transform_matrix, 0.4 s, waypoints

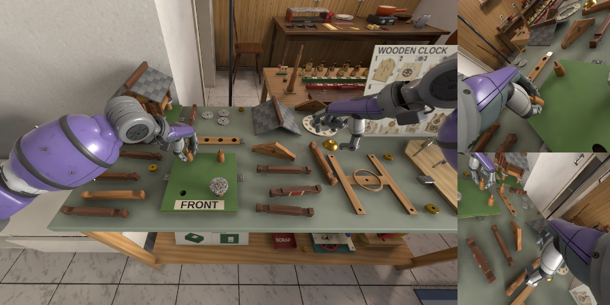R 501 -256 141, 0 0 -100, 85 52 0, 37, tips 15 11 112, 15 82 113, 6 44 74, -10 40 66. L 537 127 43, 0 -1 -100, -88 48 0, 16, tips 16 -30 124, 24 -61 126, 6 -60 125, -10 -43 56. Base. Head 0 48. Camera 184 0 441, 67 0 -74, 0 -100 0
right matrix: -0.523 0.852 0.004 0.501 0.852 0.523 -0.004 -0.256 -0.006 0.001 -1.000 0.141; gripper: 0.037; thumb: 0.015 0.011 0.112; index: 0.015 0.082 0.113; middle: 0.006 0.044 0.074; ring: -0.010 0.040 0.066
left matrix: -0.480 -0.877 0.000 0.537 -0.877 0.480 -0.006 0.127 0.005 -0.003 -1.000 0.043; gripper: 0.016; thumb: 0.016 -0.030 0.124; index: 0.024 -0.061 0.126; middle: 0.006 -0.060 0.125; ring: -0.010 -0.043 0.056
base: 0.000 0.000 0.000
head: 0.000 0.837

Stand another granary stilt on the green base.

right index: 0.015 0.083 0.114
left matrix: -0.480 -0.877 0.000 0.537 -0.877 0.480 -0.007 0.127 0.006 -0.003 -1.000 0.039; gripper: 0.001; thumb: 0.016 -0.034 0.123; index: 0.023 -0.059 0.125; middle: 0.006 -0.058 0.124; ring: -0.010 -0.042 0.056
